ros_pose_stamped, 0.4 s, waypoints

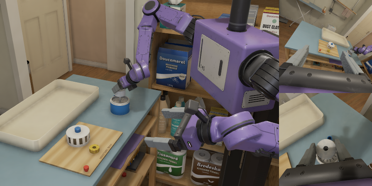R 374 -418 126, 32 -65 -69, -90 -45 0, 55. L 433 285 363, 60 -73 -33, -67 -68 29, 94. Base. Camera 679 895 805, -26 -85 -46, -96 29 2
right_pose: {position: {x: 0.3739, y: -0.4184, z: 0.1260}, orientation: {x: 0.782, y: -0.484, z: 0.334, w: 0.209}}
right_gripper: {position: 0.0552}
left_pose: {position: {x: 0.4329, y: 0.2847, z: 0.3626}, orientation: {x: 0.781, y: -0.230, z: 0.479, w: 0.329}}
left_gripper: {position: 0.0940}
base: {forward: 0.0000, left: 0.0000, turn_left: 0.000}

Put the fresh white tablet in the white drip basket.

right_pose: {position: {x: 0.3733, y: -0.4180, z: 0.0976}, orientation: {x: 0.782, y: -0.484, z: 0.334, w: 0.208}}
right_gripper: {position: 0.0454}
left_pose: {position: {x: 0.4326, y: 0.2846, z: 0.3627}, orientation: {x: 0.781, y: -0.230, z: 0.479, w: 0.328}}
